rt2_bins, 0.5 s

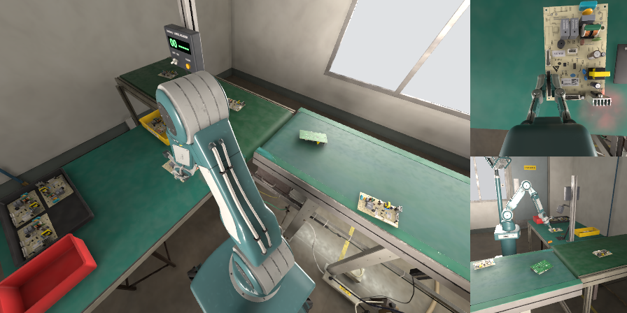R 501 13 813, 52 12 -84, 23 -97 0, 6. Base. Camera 0 105 1478, 48 -42 -77, -65 -76 0

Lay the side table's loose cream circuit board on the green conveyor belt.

0 78 59 149 129 128 97 255 128 128 128
